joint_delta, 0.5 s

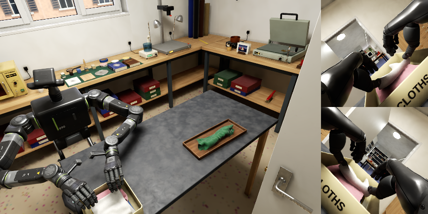R joints 87 34 -79 91 9 -36 68, 717 -66 86, 68 22 -70, 64 31 71, 25, tips 15 27 124, 21 66 125, 4 67 126, -13 66 121, -27 69 109. L joints 87 30 -78 90 8 -39 68, 717 33 87, 68 -21 -70, -64 31 -71, 22, tips 15 -28 124, 21 -65 126, 4 -66 125, -13 -66 122, -28 -68 109. Torso joints 180. Base. Camera 1283 -64 823, -70 47 -54, 60 80 -8

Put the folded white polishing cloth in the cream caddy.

R561522484545620455459501t500500500i500500500m500500500r500500500l500500500 L553525493549611453462499t500500500i500500500m500499500r500500501l500500499 B500500500
